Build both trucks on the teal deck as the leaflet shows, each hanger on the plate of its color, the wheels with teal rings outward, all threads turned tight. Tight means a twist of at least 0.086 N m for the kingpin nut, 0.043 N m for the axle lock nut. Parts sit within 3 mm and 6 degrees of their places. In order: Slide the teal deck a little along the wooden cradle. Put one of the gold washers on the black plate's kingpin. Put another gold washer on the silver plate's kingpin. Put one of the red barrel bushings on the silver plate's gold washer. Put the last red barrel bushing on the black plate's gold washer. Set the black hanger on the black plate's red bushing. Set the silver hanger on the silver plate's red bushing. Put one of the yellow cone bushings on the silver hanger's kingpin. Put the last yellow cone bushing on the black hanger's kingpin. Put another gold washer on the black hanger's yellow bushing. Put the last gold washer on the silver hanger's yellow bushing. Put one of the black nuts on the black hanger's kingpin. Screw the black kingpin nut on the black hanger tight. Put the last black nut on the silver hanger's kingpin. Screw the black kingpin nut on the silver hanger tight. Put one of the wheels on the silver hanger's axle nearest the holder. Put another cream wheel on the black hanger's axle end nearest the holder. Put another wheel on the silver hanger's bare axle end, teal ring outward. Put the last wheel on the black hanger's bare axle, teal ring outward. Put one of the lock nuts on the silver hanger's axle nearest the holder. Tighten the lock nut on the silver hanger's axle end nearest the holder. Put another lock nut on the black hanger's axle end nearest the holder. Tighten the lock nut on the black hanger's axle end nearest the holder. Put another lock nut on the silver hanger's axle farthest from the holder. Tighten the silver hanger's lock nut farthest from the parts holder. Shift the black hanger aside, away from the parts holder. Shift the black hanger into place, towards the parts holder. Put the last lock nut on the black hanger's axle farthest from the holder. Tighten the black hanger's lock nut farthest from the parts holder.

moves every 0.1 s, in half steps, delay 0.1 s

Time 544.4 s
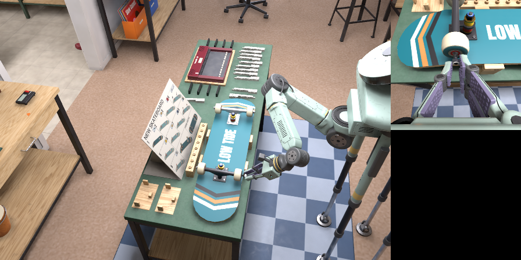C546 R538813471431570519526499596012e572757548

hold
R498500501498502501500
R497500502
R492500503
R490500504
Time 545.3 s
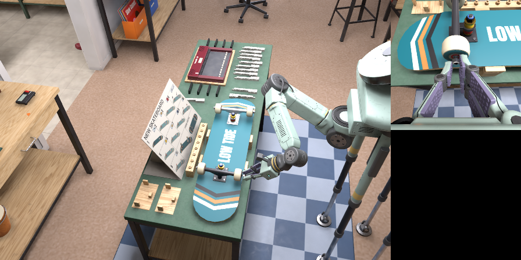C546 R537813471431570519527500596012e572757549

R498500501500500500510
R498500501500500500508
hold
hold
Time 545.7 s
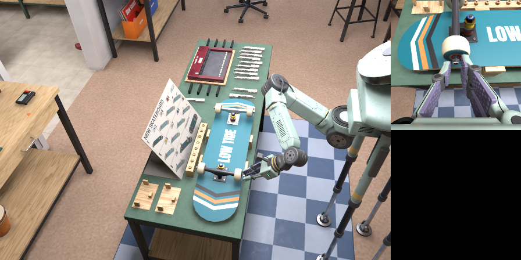C546 R537813471431570519527500596020e572757549

hold
hold
R514492496
R531484492
R540478489
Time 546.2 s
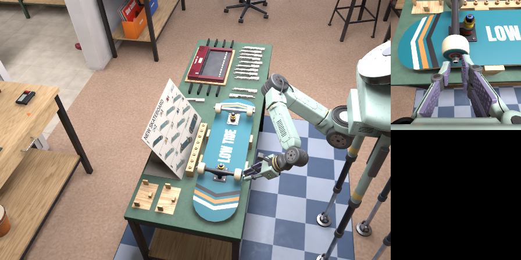C546 R538812471431570519527500596020e572757548

R539480490506496498518
R523488492530470491500
R510496496559442484500e491510494
R502500499574426479500e489516498
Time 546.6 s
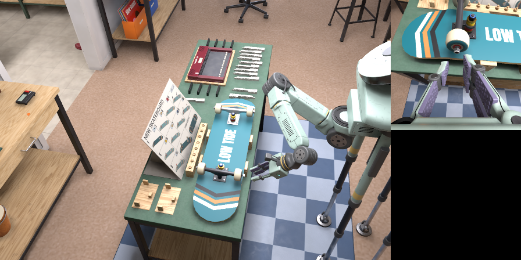C546 R545808469431570519514486598031e573753546

R500502500576422478500
R498498501576424478500
R501498502579422479500e496508500
R500500500576424478500e491516501
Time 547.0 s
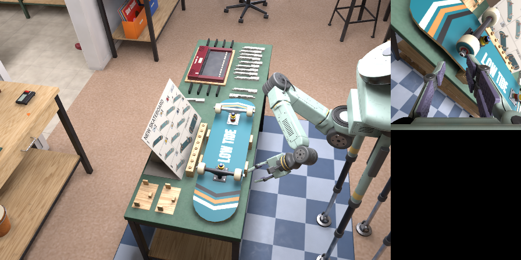C546 R545808469431570520459440569038e573753545

R499502498576422478500
R500500500577422480500
R503500501576422478500e494508502
R500500500576422478500e489518502
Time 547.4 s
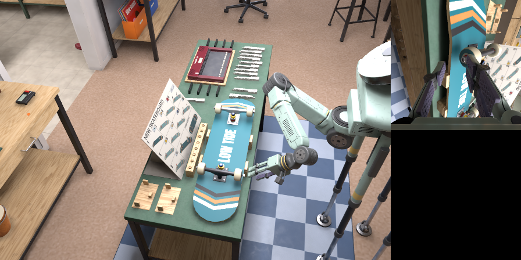C546 R545808469431569520429430498038e573753545

R497502499574424479500
R500500500575424481500e506490498
R500498500577424480500e493512500
R500500500576424478500
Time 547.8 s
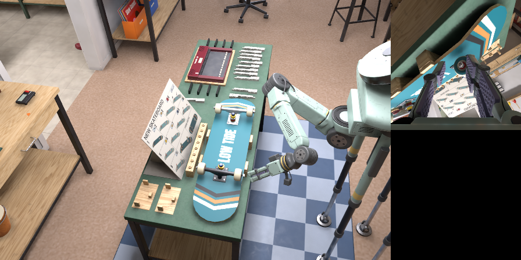C546 R545808469431569519441461429038e572754546

R498500501572428478500
R497496502544452479500
R491496501514480477500e498516520
R485494502495496473500
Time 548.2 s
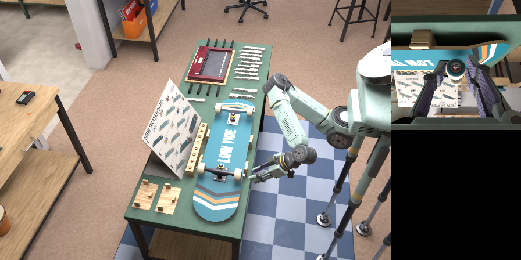C546 R544808469434572519475502403038e573754546

R481492503490500469500
R481490503490500469500
R481492503490500466500
R481492503490500466500
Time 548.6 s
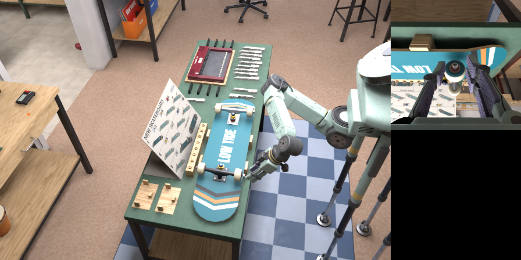C546 R541806470451586513476501403038e572760551

R481490503490500466500e497512507
R482490502490500466500e497508502
R482488502490500466500e491514496
R482490502491500468500
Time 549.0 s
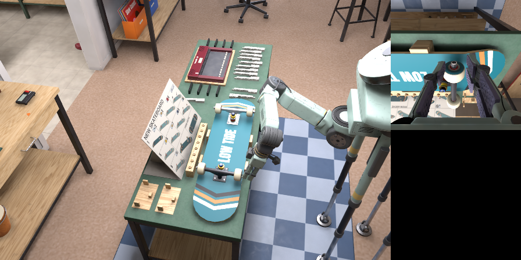C546 R537804470475597507476500403038e571763553

R481492503491500470500
R483492503492500472500
R487494501493500478500
R493496500497500488500
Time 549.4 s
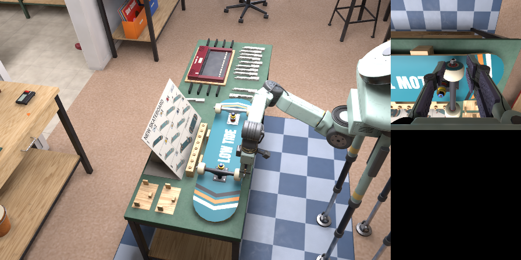C546 R533802471496600500476499403038e568767551

hold
hold
R502516499500502500500
R502532499502504499500
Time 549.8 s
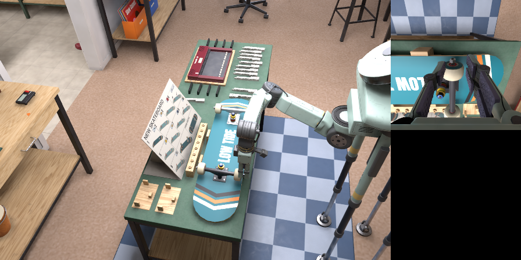C546 R532802471499600499476499403038e567768550

R500542500502504499500
R499538498500504500500
R500524500
hold
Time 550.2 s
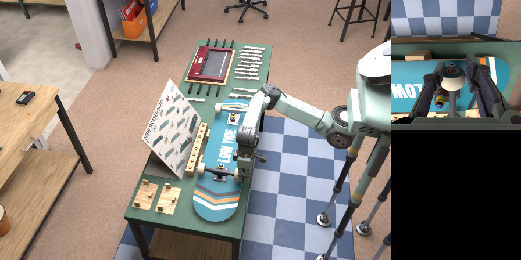C546 R533810470500600500473500404038e567772551

hold
R500500500500500500487
hold
hold
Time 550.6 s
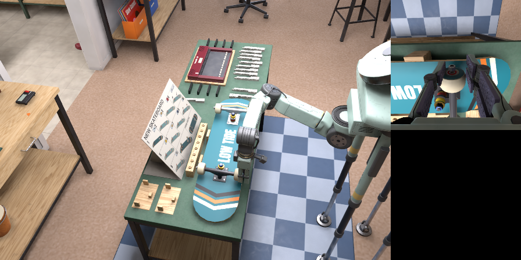C546 R533810470500600500473500404036e567772551

R501500502
hold
hold
hold
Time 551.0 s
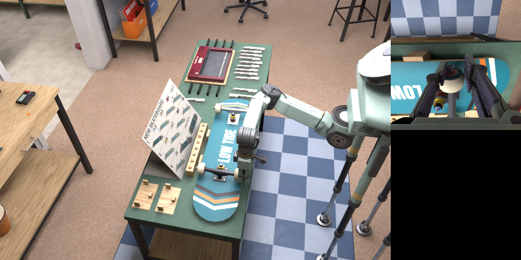C546 R533810470500600500474500404031e566772551

R501500502502502499504
hold
hold
hold
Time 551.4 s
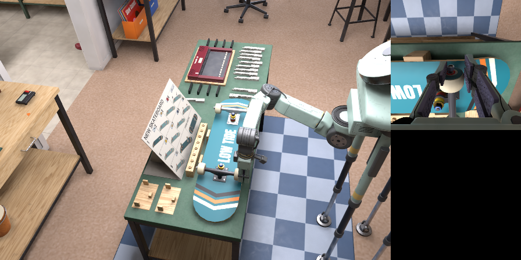C546 R533810470500600500474500404031e566772551

hold
hold
hold
R501500502500502500500
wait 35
R499502503
R499514503
R498530501e503498505
R497546502502502499490e507490507
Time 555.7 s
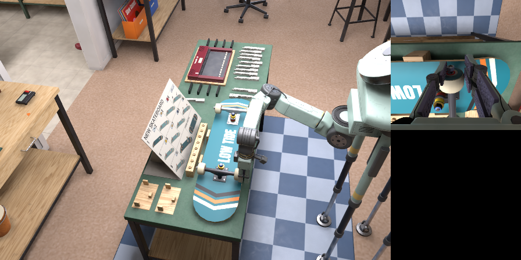C546 R533811470500600500474500403032e566772551

R497546502498502501500e507498512
R497528499484502505500e512520535
R498512497471502507507
R499506498477502505500
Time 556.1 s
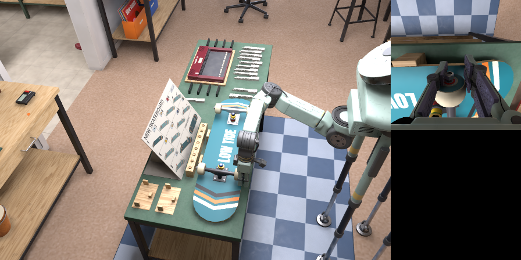C546 R532818470497600494474493404030e568773554

hold
hold
R500496500502502499500
R501470502514500496500
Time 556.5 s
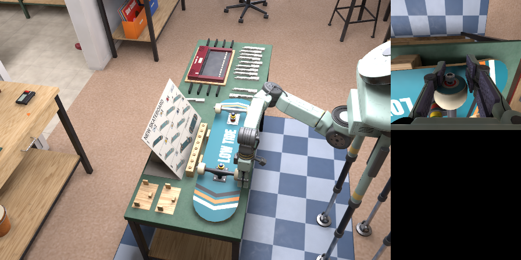C546 R532818470496599487474486405038e570776559

R504448502530500491488
R504464500539500490500
R502504499535500492500
R498534501511500498500
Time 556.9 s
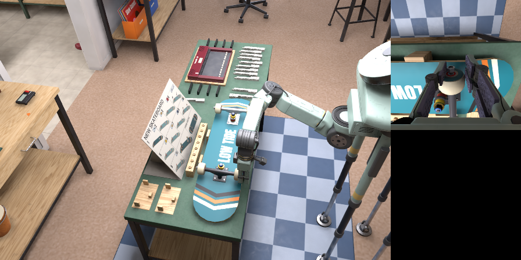C546 R533812470502600507473507404033e567768550

R498544504480500506500
R498534501461500510500
R497514499461502510507
R497506499475502506500
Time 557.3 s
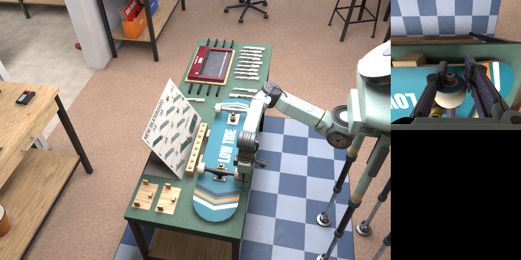C546 R532818470498600494474493404031e568772553

R498502501494502502500
R499474506514502496500
R502448506526502493500
R502450503520502494500
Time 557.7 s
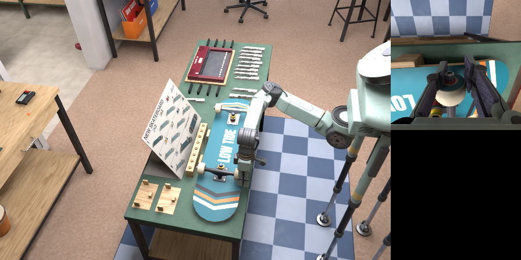C546 R532815470498600494474493404033e569774557

hold
R498500501502500499500
hold
hold
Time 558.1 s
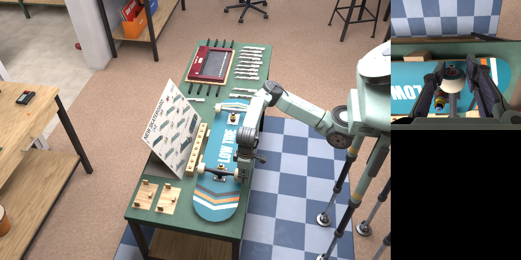C546 R532811470500600500473500404038e568768551

hold
hold
R500510500516500495490
R500522500526500493500
R500538500508500497500
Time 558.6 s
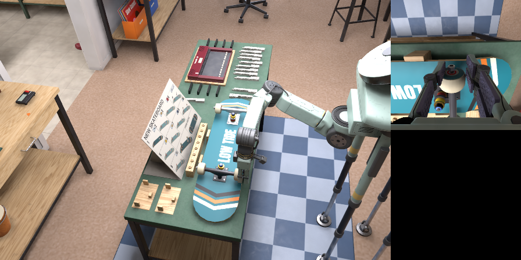C546 R532811470501600503473504404037e567767549

R498542504478502507500
R498532501461502510500
R497514499464502511506
R497504499477500508500
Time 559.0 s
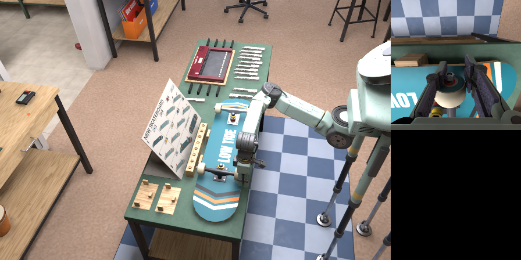C546 R532818470499600496474496404032e568773554

R498496501492500503500
R501470502514500496500
R504446502530502491490
R504460500539502490500
